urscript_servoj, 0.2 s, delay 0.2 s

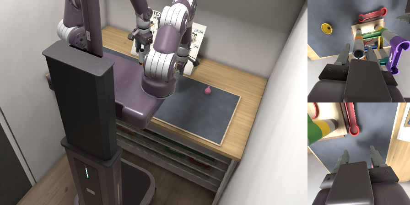R joints -7 47 37 75 -1 21 -84, 461 -138 111, -1 0 -100, 100 3 -1, 65. L joints -23 16 42 95 0 28 0, 385 50 247, 0 0 -100, -39 -92 0, 53. Torso joints 843. Base. Camera -679 -491 1111, 64 27 -72, 45 -89 6
servoj([-0.1295, 0.8191, 0.6508, 1.3112, -0.0096, 0.3707, -1.4606]) # right
rq_move(78) # right
servoj([-0.4039, 0.2762, 0.7303, 1.6531, 0.0016, 0.4835, 0.0059]) # left
rq_move(111) # left
set_torso([0.843])
set_base([0.000, 0.000, 0.0000])

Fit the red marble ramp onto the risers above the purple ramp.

servoj([-0.2469, 0.9391, 0.6013, 1.1948, -0.0038, 0.4139, -1.3491]) # right
servoj([-0.3765, 0.2005, 0.6885, 1.6885, 0.0009, 0.5661, -0.0209]) # left
rq_move(38) # left
set_base([0.000, 0.000, -0.0002])
